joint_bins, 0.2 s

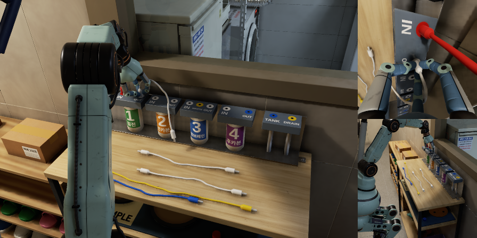R joints -26 18 75 -23 61 54, 582 189 168, 34 -12 -93, 87 -33 36, 8, tips 0 -11 142, 10 7 144, -10 8 145. Torso joints 53. Base. Camera -277 -303 718, 76 31 -57, 34 -94 -5

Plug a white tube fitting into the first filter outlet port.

128 128 128 128 128 128 55 128 128 128 128 128 128 128 128 128 128 128 128 128
